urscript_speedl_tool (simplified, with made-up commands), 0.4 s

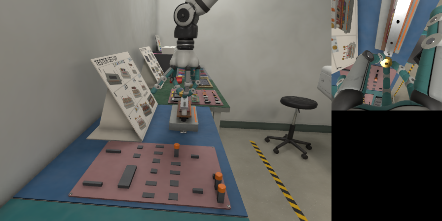R 68 181 740, 1 100 0, 71 0 -71, 24, tips 0 -19 147, 113 -37 129, 11 15 147, -13 17 150, -113 -37 129. Camera 322, 1 32 95, 100 -2 0

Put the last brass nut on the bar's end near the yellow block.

speedl(in_tool([0.015, 0.001, 0.024, -0.09, -0.20, 0.00]), a=5)
rq_move(241)
set_thumb([0.000, 0.000, 0.000])
set_index([0.000, 0.000, 0.000])
set_middle([0.000, 0.000, 0.000])
set_ring([0.000, 0.000, 0.000])
set_little([0.000, 0.000, 0.000])
